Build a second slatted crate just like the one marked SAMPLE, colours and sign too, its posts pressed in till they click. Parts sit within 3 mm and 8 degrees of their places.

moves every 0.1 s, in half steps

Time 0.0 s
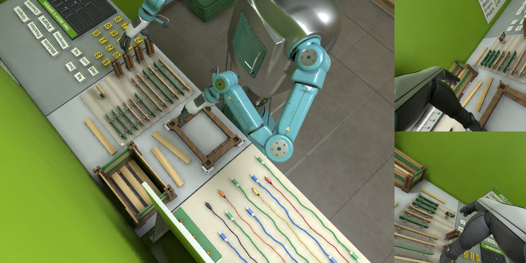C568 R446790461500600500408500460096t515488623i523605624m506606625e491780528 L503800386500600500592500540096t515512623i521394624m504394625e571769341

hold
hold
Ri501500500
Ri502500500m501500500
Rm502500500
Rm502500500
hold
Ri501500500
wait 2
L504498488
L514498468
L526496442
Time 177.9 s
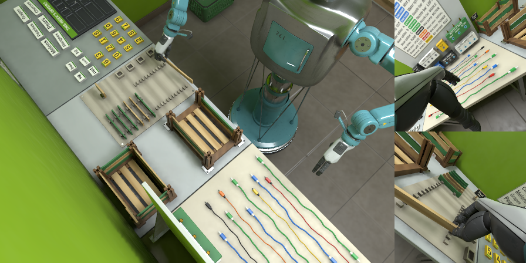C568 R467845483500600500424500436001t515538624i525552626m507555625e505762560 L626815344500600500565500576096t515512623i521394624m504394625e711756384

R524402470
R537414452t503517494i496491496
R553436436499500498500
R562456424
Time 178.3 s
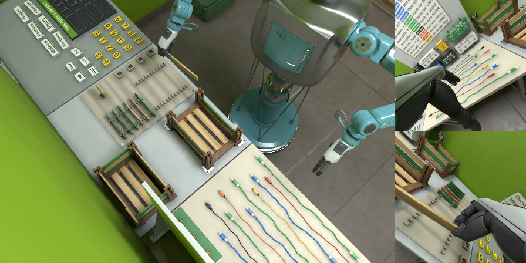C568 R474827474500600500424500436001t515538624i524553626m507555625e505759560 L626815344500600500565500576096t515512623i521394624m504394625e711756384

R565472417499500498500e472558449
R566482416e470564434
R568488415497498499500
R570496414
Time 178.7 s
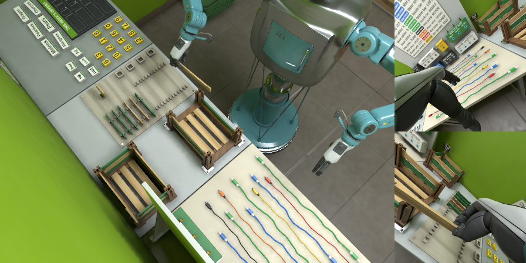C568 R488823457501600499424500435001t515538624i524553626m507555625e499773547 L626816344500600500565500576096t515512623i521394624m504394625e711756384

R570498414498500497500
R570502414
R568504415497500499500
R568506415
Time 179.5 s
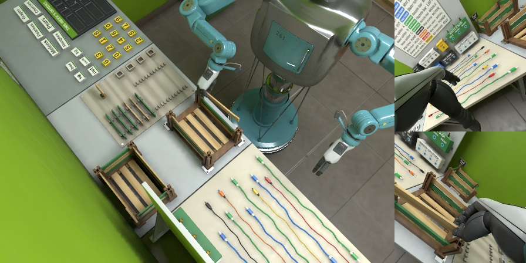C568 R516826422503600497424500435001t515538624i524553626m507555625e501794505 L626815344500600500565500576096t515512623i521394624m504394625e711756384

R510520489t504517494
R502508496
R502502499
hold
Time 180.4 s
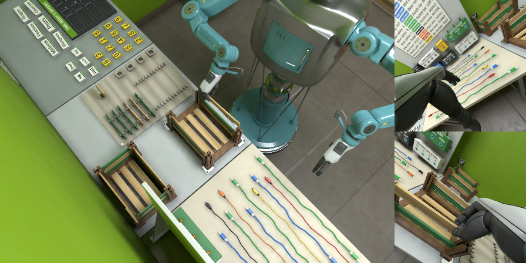C568 R518830421503600492420498440001t515538624i524553626m507555625e504797504 L626815344500600500565500576096t515512623i521394624m504394625e711756384

R500516500
R497514502
R498510504
R498508504503500501500
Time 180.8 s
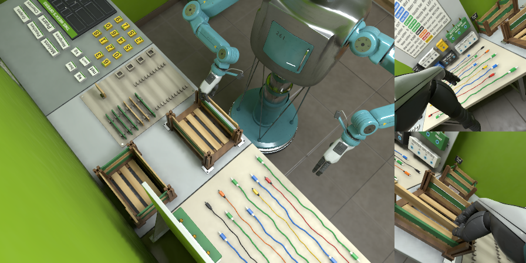C568 R518833422502600491419497442001t515538624i524553626m507555625e504799506 L626815344500600500565500576096t515512623i521394624m504394625e711756384

R500508500505500504500
R501506497
R501504497
R502502499
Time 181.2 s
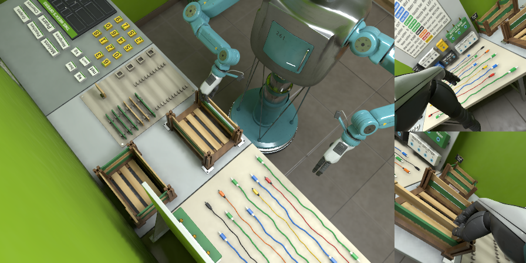C568 R517834421500600493419496442001t515538624i524553626m507555625e505799504 L626815344500600500565500576096t515512623i521394624m504394625e711756384

hold
hold
R500500500
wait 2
R500506500503502501500
R499510498504502502500
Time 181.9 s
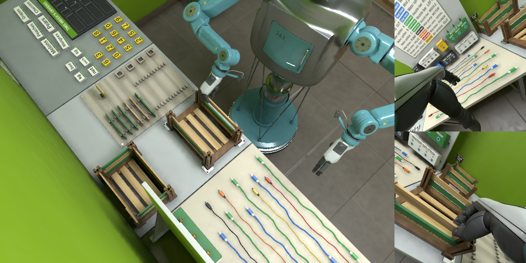C568 R518835422500600494418497442001t515538624i524553626m507555625e505800504 L626815344500600500565500576096t515512623i521394624m504394625e711756384

R501508497
R501504497
R502506499499500498500
R500510500
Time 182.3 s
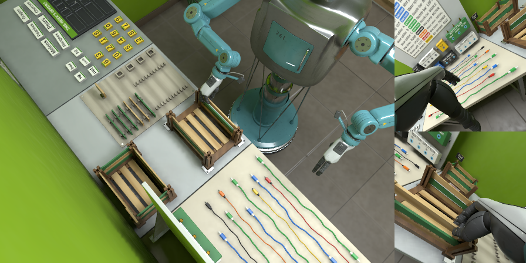C568 R518837421500600495418497443001t515538624i524553626m507555625e506800503 L626815344500600500565500576096t515512623i521394624m504394625e711756384

R499508503
R498508504
R498514504
R498520501501500502500
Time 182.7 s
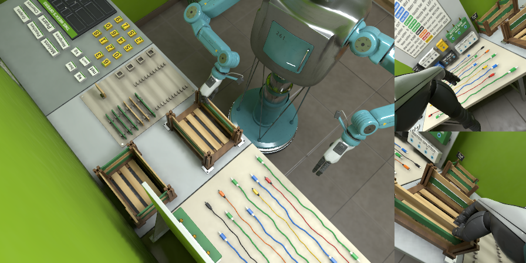C568 R517839422500600494418497442001t515538624i524553626m507555625e506801505 L626815344500600500565500576096t515512623i521394624m504394625e711756384

R500518500
R500514500t503513496i499493498m499494498
Rt501504499i500498499m500498499
Rt500499500i500501500m500501500
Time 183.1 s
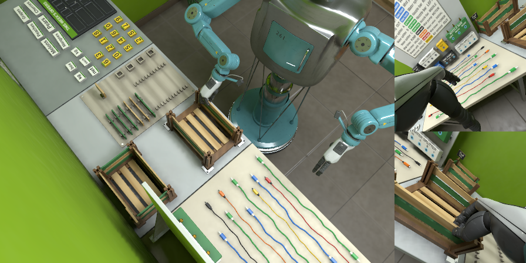C568 R517842422499600495418496442001t515538625i524553626m507555625e507802505 L626815344500600500565500576096t515512623i521394624m504394625e711756384

R500502500502500499500t500499500
Rt500498500i499502500m500502500
Rt500498500i499502500m500502500
Rt500495500i499507500m500505500
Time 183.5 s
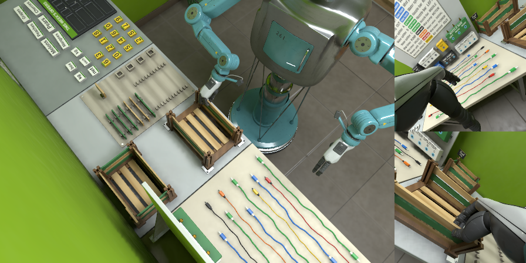C568 R517842422500600495418497442006t515535625i523556626m507557625e507802505 L626815344500600500565500576096t515512623i521394624m504394625e711756384

Rt500497499i500506499
hold
hold
Rm499500500
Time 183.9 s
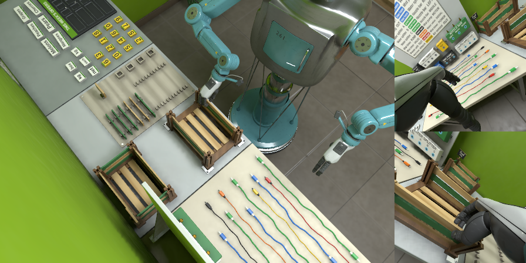C568 R517842422500600495418497442014t515533624i523562625m507562625e507802505 L626815344500600500565500576096t515512623i521394624m504394625e711756384

hold
hold
R500490500
R500476500
R500458500e488482491
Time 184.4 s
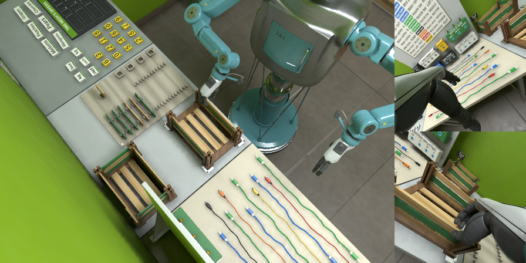C568 R517838422500600495418497442014t515533624i523562625m506561625e506801504 L626815344500600500565500576096t515512623i521394624m504394625e711756384

R498446501e484476489
R500452500
R500468500
R500484500
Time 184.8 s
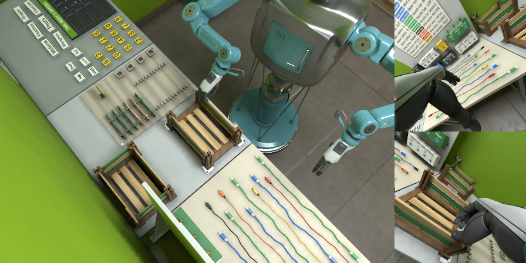C568 R517830422500600495418497442014t515532624i523562625m506561625e504797502 L626815344500600500565500576096t515512623i521394624m504394625e711756384

hold
hold
hold
B504498500
B513494501
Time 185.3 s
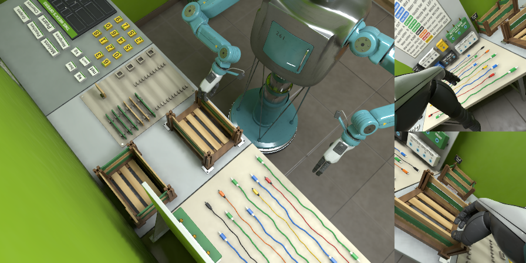C568 R517829422500600495418497442014t515532624i523562625m506561625e503797502 L626815344500600500565500576096t515512623i521394624m504394625e711756384

B526488501
B538482501
B547478502
B552476502
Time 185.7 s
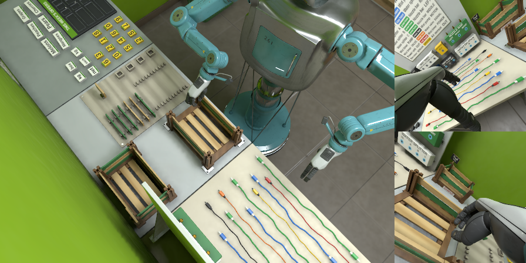C568 R502829414500600495419497442014t515532624i523562625m506561625e488797494 L611815337500600500565500576096t515512623i521394624m504394625e696756378

B553476502
B549478502
B541481502
B530486501
